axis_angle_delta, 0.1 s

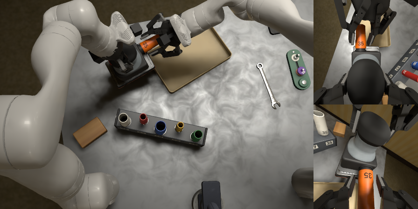R 498 168 152, -10 74 -66, 79 46 40, 49. L 442 251 202, 12 -24 -96, -89 -46 1, 64. Camera 106 165 1092, 21 -1 -98, -3 -100 0

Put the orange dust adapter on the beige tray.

right position: 0.2 0.1 -0.5
left position: 0.0 0.0 0.3; rotation: -0.83 -0.56 0.02 0.2; gripper: 5.4
